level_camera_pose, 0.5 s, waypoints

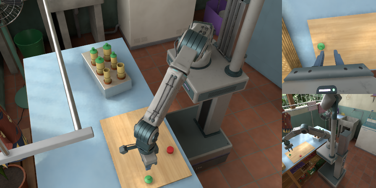R 22 1002 535, 1 100 1, -34 0 94, 32. Base. Camera 1896, 0 74 67, 100 0 0
R506750384501600501466500594032 B500500500

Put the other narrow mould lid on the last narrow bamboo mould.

R508757375501600500466500594032
